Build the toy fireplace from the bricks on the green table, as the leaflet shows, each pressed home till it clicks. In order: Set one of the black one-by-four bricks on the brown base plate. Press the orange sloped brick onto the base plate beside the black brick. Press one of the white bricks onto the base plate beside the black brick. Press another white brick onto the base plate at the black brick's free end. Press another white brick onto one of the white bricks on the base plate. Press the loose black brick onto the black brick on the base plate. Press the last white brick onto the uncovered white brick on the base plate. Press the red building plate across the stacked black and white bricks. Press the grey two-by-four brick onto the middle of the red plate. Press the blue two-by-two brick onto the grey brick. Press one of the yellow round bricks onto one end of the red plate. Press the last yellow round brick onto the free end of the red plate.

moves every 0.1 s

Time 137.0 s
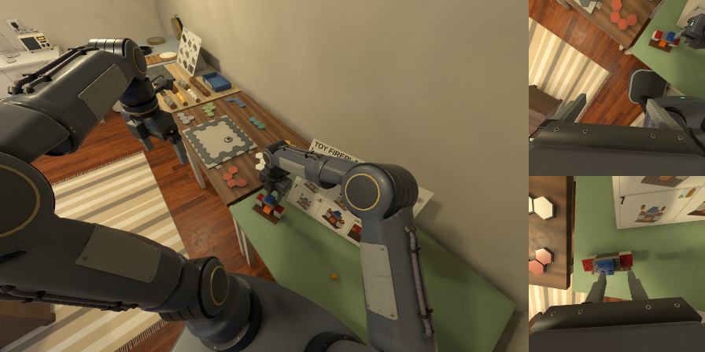C550 R510661358500600501577500436038e548570300 L433595347500600500591500458110e438536269

R532488458500517500500
R535495455500519500500
R535498455500519500500
R535500455499519500500e522475472
R534500456499519500500
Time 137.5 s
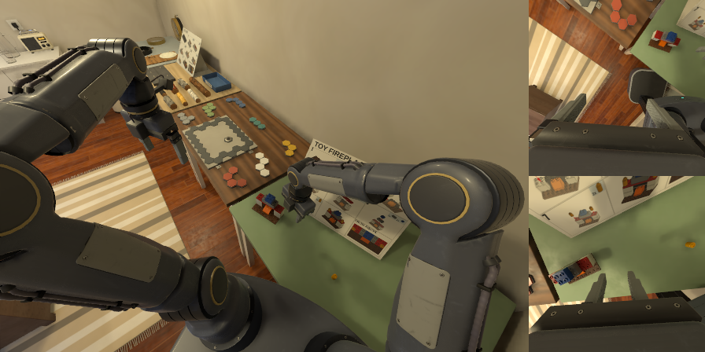C550 R527660336500600500551500414038e559553286 L433595348500600500591500458110e438536269

R535500455499519500500
R534499455500519500500
R534499455500519500500
R534499456500518500500
R534501456499518500500
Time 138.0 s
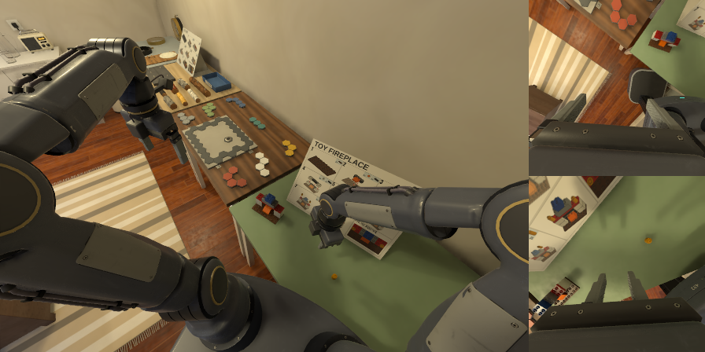C550 R545659314500600501520501402038e568542269 L433595348500600500591500458110e437536269

R534504456499519500500
R532513458500519499500
R528524464500518499500
R520536474500518500500
R512542485500517500500
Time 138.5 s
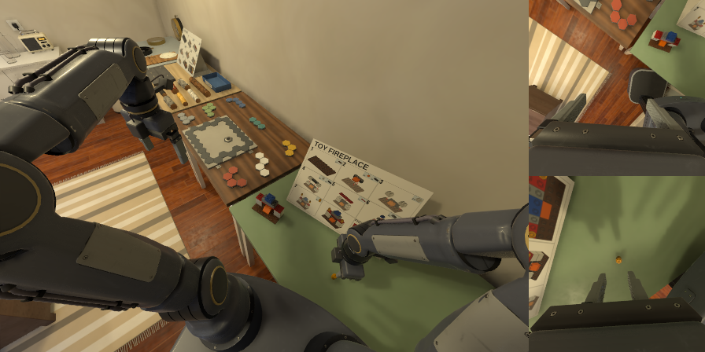C550 R559671297500600500486500401038e570540265 L433594348500600500591500458110e437536270

R505536493499513500500
R502524497500508500500
R501512499
R500504499
hold
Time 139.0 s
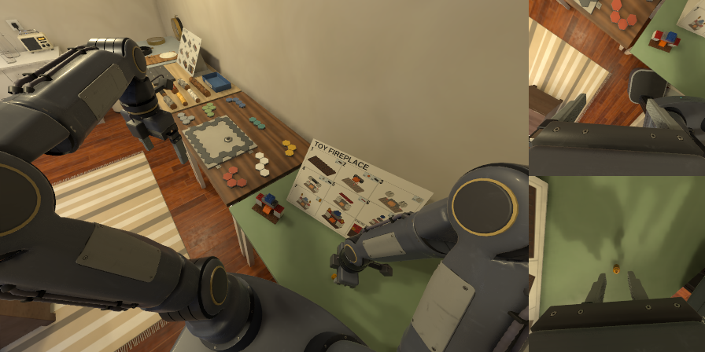C550 R560681296500600500476500403038e566546276 L433595348500600500591500458110e437536269

hold
hold
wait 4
R500510499
R501520499
R501524498
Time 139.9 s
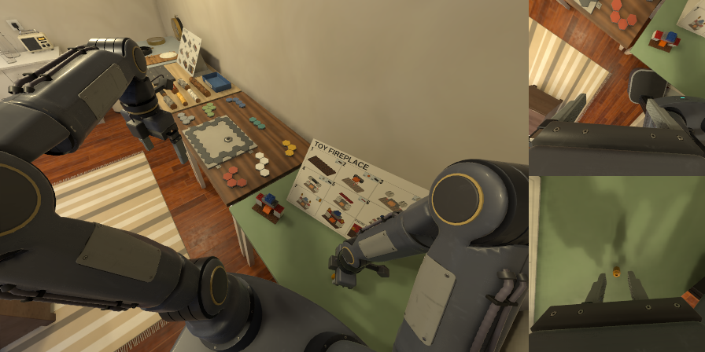C550 R560686296500600500476500403038e565549281 L433595348500600500591500458110e437536269

R501521498500500500462
R501513498
R501505499
hold
hold
